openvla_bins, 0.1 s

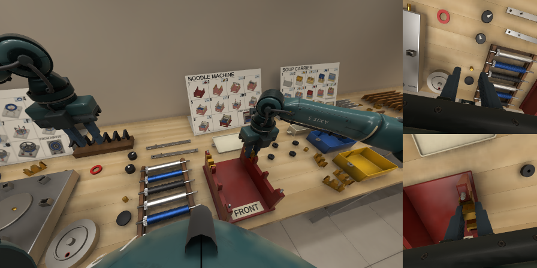R 185 73 501, 0 75 66, 97 -16 19, 19. L -309 18 374, -1 74 67, 96 -17 20, 32. Base. Head 0 42. Camera 490, 0 -74 -67

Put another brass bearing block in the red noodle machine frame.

128 128 128 128 128 128 73 128 128 128 128 128 128 73 128 128 128 128 128
